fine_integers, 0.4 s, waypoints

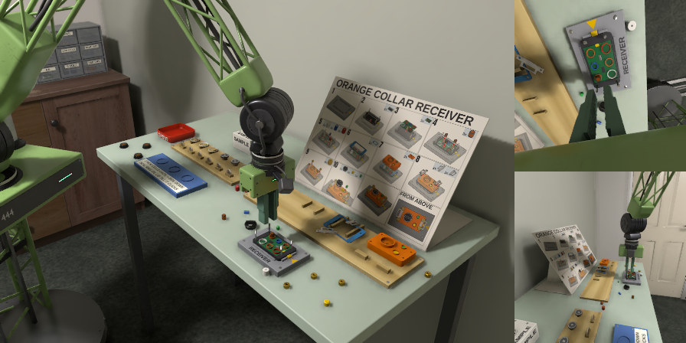R 818 34 875, 0 0 -100, -53 -85 0, 13. Camera 1069 -729 1410, -30 84 -46, 94 33 -1
81843,3381,87489,-30211,8574,-14,1332

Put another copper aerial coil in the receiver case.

70611,8328,87365,-30217,8569,-2,2131
